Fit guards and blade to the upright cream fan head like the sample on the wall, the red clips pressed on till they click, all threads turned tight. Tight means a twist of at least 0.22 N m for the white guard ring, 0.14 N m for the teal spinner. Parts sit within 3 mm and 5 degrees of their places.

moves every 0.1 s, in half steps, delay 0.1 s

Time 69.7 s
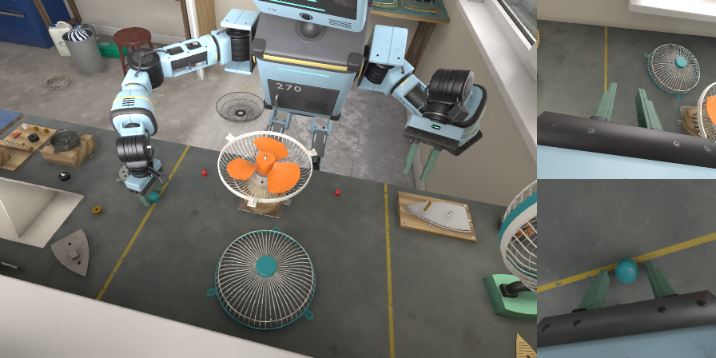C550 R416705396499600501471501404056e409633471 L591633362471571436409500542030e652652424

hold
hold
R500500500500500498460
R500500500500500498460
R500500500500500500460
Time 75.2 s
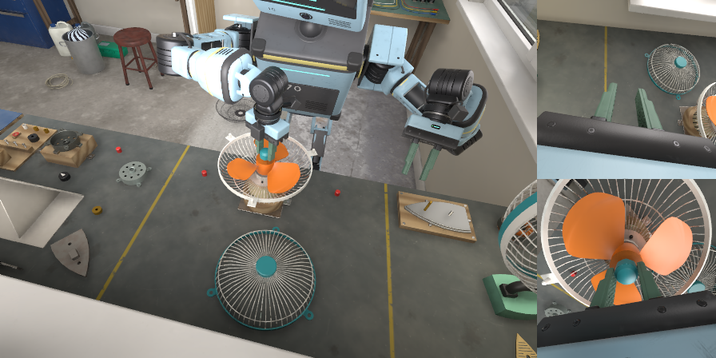C550 R505656400499600500567501426033e442607445 L591633363471571436409500542030e652651424

R505506497500612498500
R505506495500612498500
R505506495500612498500e507480504
R505506495500612498500
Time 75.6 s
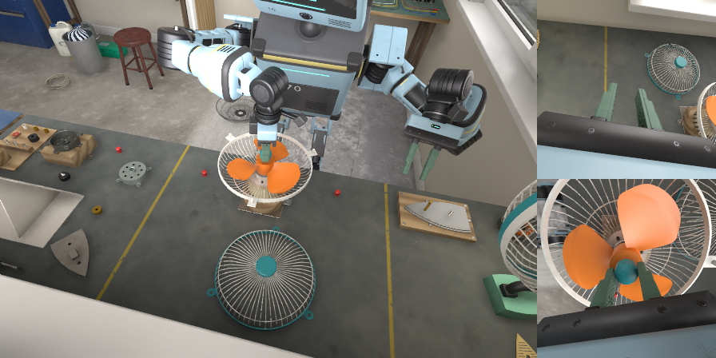C550 R504657400498600500492500400033e443603445 L591633363471571436409500542030e652651424

R505506495500610498500
R502506493500612498500
R502506493500612498500e508478506
R502506493500612498500
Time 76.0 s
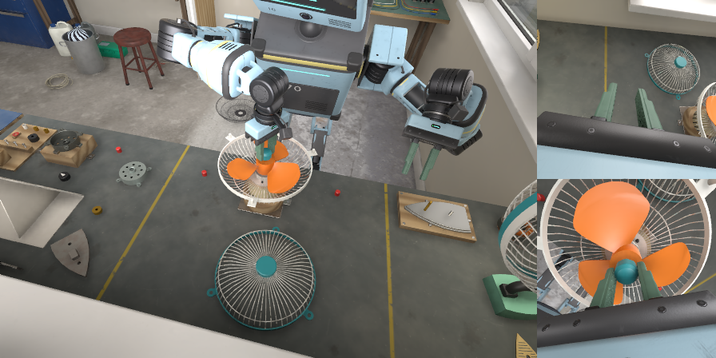C550 R504657400498600501422499437033e444599447 L591633363471571436409500542030e652652424

R502506493498612499500
R502506493498614499500
R501506494500612498500e511474510
R501506494500610500500
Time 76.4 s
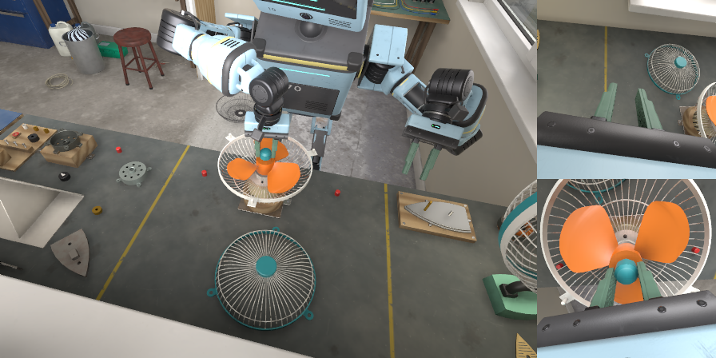C550 R505657400499600501401499514033e446594448 L591633363471571436409500542030e652651424

R501506496500612500500
R501506496500612498500
R501506496500612500500
R501506496500612500500
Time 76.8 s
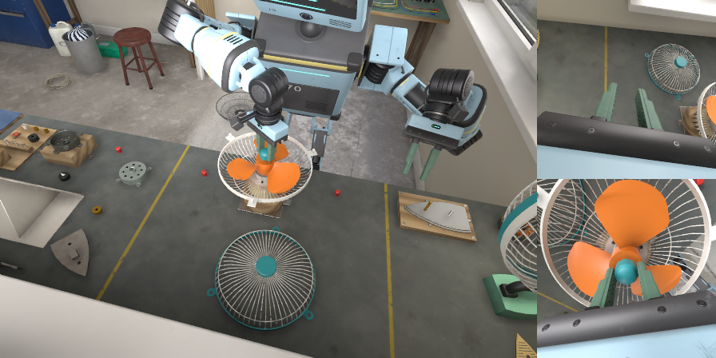C550 R505657400500600501442499582033e448588451 L591633363471571436409500542030e652652424

R501506498500612500500e522468513
R501506498500604500500
R501506498500568500500
hold
